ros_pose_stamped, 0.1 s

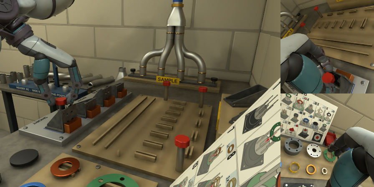R 774 -60 322, 0 0 -100, 100 -1 0, 119, tips 21 -14 152, 30 130 154, 6 130 155. L 645 252 96, -1 1 -100, -30 -95 0, 25, tips 22 -35 154, 33 -81 154, 9 -79 155. Base. Camera 1164 32 295, -66 68 -33, 71 70 2
right_pose: {position: {x: 0.7742, y: -0.0602, z: 0.3217}, orientation: {x: -0.711, y: -0.703, z: 0.000, w: 0.001}}
right_gripper: {position: 0.1190}
right_thumb: {thumb_x: 0.0213, thumb_y: -0.0136, thumb_z: 0.1519}
right_index: {index_x: 0.0299, index_y: 0.1296, index_z: 0.1536}
right_middle: {middle_x: 0.0057, middle_y: 0.1303, middle_z: 0.1545}
left_pose: {position: {x: 0.6448, y: 0.2522, z: 0.0960}, orientation: {x: -0.989, y: 0.150, z: 0.005, w: 0.002}}
left_gripper: {position: 0.0247}
left_thumb: {thumb_x: 0.0215, thumb_y: -0.0349, thumb_z: 0.1537}
left_index: {index_x: 0.0334, index_y: -0.0810, index_z: 0.1544}
left_middle: {middle_x: 0.0087, middle_y: -0.0791, middle_z: 0.1550}
base: {forward: 0.0000, left: 0.0000, turn_left: 0.000}

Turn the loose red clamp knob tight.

right_pose: {position: {x: 0.7740, y: -0.0599, z: 0.3218}, orientation: {x: -0.711, y: -0.703, z: 0.000, w: 0.001}}
left_pose: {position: {x: 0.6446, y: 0.2526, z: 0.0960}, orientation: {x: -0.989, y: 0.150, z: 0.005, w: 0.002}}
left_gripper: {position: 0.0230}
left_thumb: {thumb_x: 0.0216, thumb_y: -0.0338, thumb_z: 0.1536}
left_index: {index_x: 0.0334, index_y: -0.0759, index_z: 0.1546}
left_middle: {middle_x: 0.0088, middle_y: -0.0781, middle_z: 0.1542}
base: {forward: 0.0001, left: 0.0001, turn_left: 0.000}
